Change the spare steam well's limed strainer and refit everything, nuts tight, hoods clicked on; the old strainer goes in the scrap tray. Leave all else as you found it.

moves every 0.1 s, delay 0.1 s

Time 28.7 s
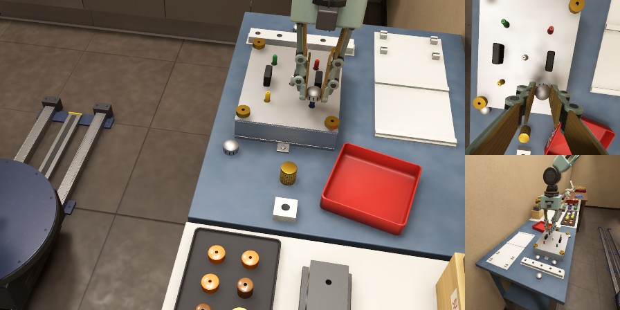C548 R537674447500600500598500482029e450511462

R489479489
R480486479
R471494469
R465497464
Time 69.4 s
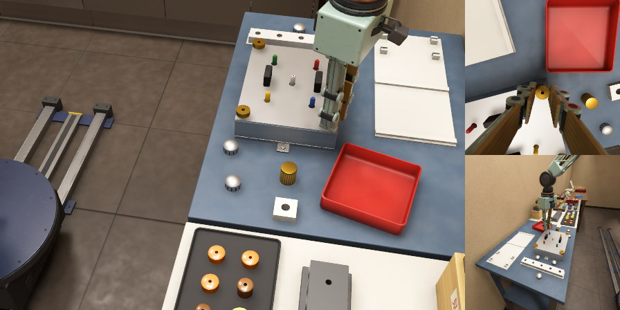C548 R545678432500600500446500416027e454521453

hold
hold
R500497500
R500493500500501500500
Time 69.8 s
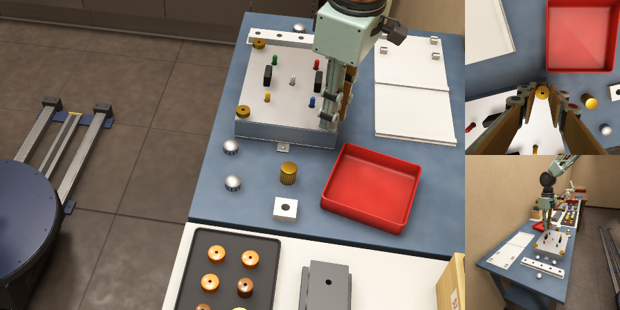C548 R545678432500600500446500416027e454521453

R499486500500512500500
R498481499500525500500
R492481496500534500500
R484484492500538501500
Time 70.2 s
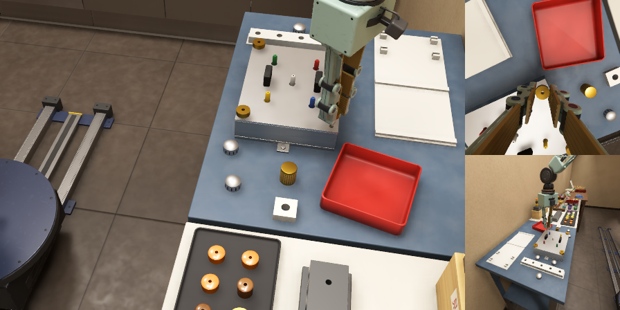C548 R544672432500600500427500431027e452518454

R478492490501540501500
R476495489501541501500
R476499489500541501500
R476501489500541501500
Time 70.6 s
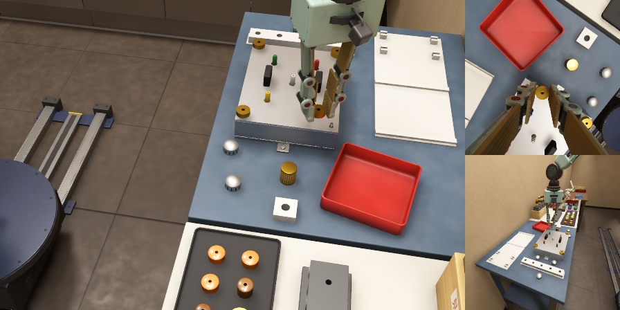C548 R535669428501600500401501483027e447510451

R476503489500541501500
R475505489500541501500
R476507489500541501500
R477509489500541501500
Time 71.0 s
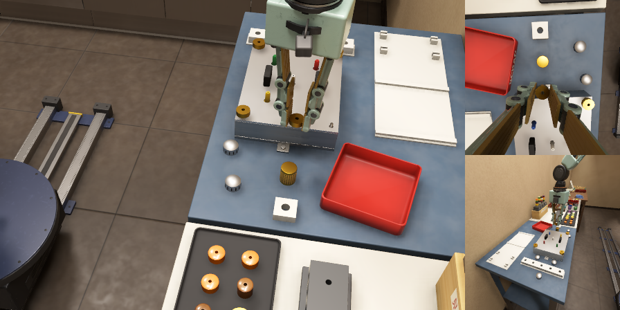C548 R525671423501600500409501542027e443505448

R478513490500541501500
R480516491500541501500
R483518493500541501500
R486521493500541501500
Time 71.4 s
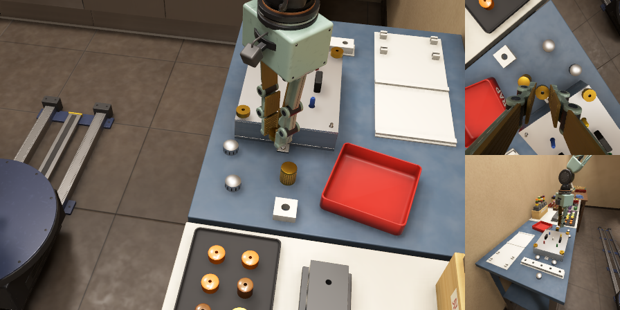C548 R516676419501600500449500586027e441503444

R490524495500541501500
R493525496500540500500
R495525498499531500500
R497524499499520500500
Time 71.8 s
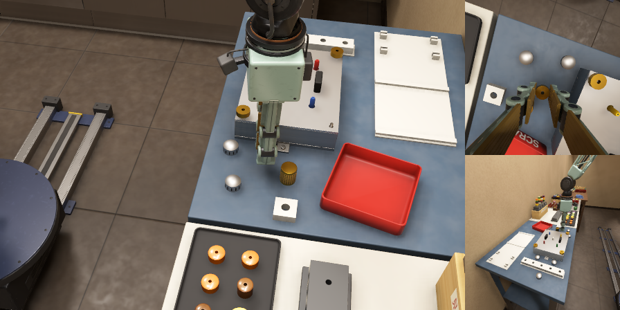C548 R512687417500600500505500600027e443508441

R499518500500510500500
R500512500500503500511
R500505500
hold
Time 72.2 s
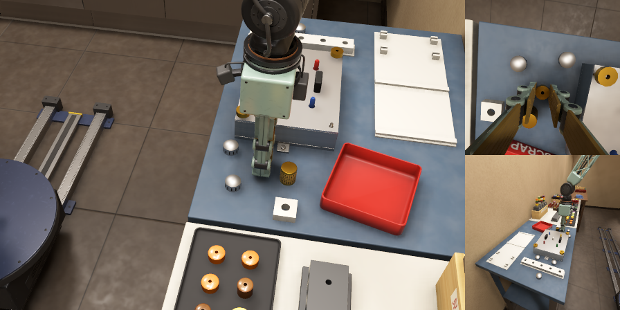C548 R512694417499600500518500598027e446513440

R500499500500500499500
hold
hold
hold
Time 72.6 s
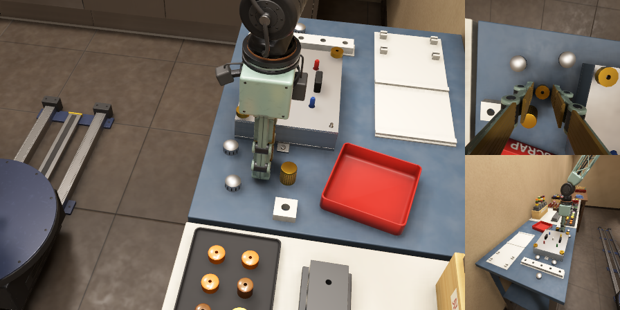C548 R512694417500600500518500598038e446513440

R500496500
R500491500
R500483500
R500478501500502500500
R499477502500512501500
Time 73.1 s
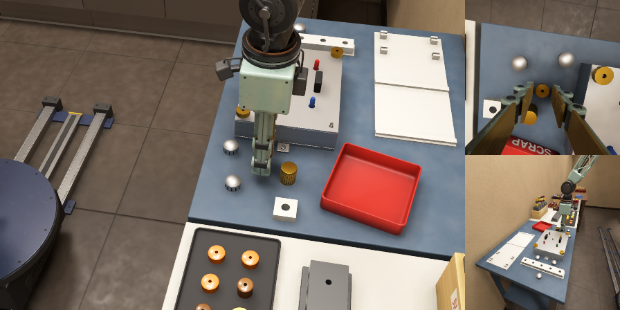C548 R512690417500600500518500598038e445511440

R499479503500523501500
R499483504500533501500
R498485506500539500500
R497486508500541500500
